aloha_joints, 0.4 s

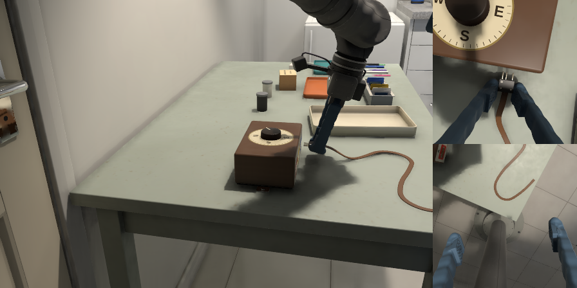R joints 111 19 -93 108 -104 106 -144, 416 0 1086, 0 0 -100, 32 -95 0, 124. L joints 91 14 -120 68 115 -86 156, 630 151 817, 6 25 -97, 97 -26 -1, 20. Camera -157 368 1167, 92 0 -40, -2 -100 -4
[1.582, 0.237, -2.097, 1.183, 2.015, -1.498, 2.714, 0.16, 1.933, 0.334, -1.632, 1.885, -1.810, 1.844, -2.515, 1.00]

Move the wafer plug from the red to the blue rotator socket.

[1.581, 0.243, -2.096, 1.184, 2.008, -1.494, 2.702, 0.00, 1.933, 0.334, -1.631, 1.885, -1.809, 1.844, -2.515, 1.00]
